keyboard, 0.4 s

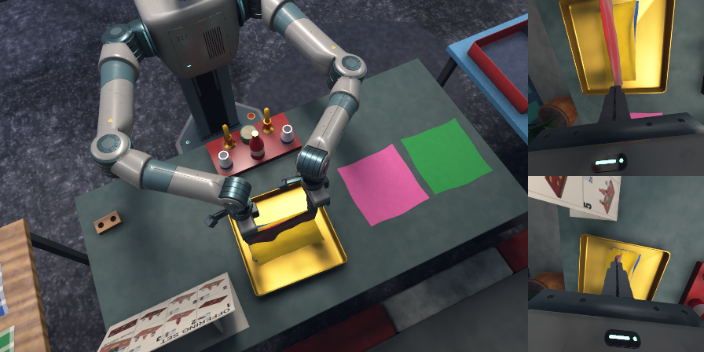R -94 1089 276, 6 99 -15, -37 16 91, 2. L 104 1089 358, 7 99 -15, -38 17 91, 2. Base. Camera 1274, -4 92 40, 100 4 0

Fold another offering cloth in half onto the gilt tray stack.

R> d21 f15 s43 k10 e1 l4 L> d23 f16 s47 k10 e1 l4
